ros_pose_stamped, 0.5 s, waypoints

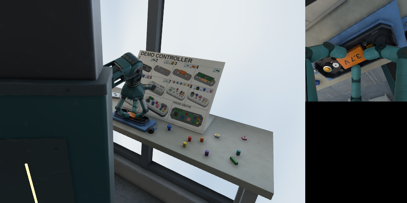R 270 -173 24, 0 0 -100, -98 19 0, 32, tips 0 -27 136, 20 11 135, -21 12 136. Base. Camera -400 -141 376, 91 -15 -38, -14 -99 6
pose: {position: {x: 0.2702, y: -0.1728, z: 0.0243}, orientation: {x: 0.638, y: -0.770, z: 0.002, w: 0.002}}
gripper: {position: 0.0324}
thumb: {thumb_x: 0.0000, thumb_y: -0.0271, thumb_z: 0.1361}
index: {index_x: 0.0197, index_y: 0.0114, index_z: 0.1354}
middle: {middle_x: -0.0205, middle_y: 0.0118, middle_z: 0.1364}
base: {forward: 0.0000, left: 0.0000, turn_left: 0.000}

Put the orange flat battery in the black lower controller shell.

pose: {position: {x: 0.2702, y: -0.1729, z: 0.0237}, orientation: {x: 0.638, y: -0.770, z: 0.002, w: 0.002}}
gripper: {position: 0.0359}
thumb: {thumb_x: 0.0000, thumb_y: -0.0293, thumb_z: 0.1362}
index: {index_x: 0.0216, index_y: 0.0123, index_z: 0.1356}
middle: {middle_x: -0.0225, middle_y: 0.0128, middle_z: 0.1364}
